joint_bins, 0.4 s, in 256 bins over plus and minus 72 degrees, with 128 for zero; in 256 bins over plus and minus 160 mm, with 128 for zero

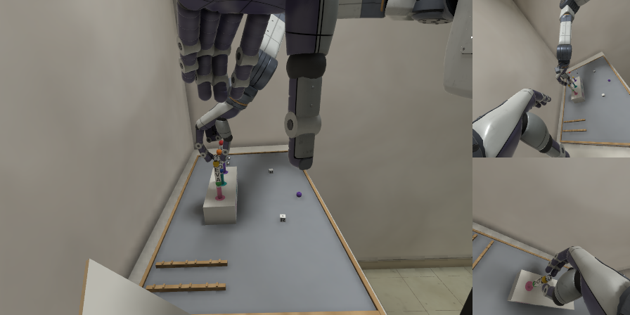R joints 100 39 -124 110 48 -65 104, 561 -185 189, -2 0 -100, 96 -28 -1, 21, tips 15 29 124, 23 65 125, 6 65 125, -10 41 63, -22 40 57. L joints 43 49 -24 120 88 -75 -15, 479 151 363, 11 -23 -97, -40 88 -26, 96, tips 15 12 123, 21 -106 124, 4 -106 125, -13 -107 122, -28 -104 102. Torso joints 850. Base. Camera 493 349 408, 3 -92 -39, -100 -1 -7

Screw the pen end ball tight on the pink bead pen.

135 140 118 122 145 182 48 54 128 128 128 128 128 128 128 128 128 128 128 131 128 128 129 128 128 128 128 128 128 127 255 128 128 128 128 128 128 128 128 128 128 128 128 128 128 128 129 128 128 128
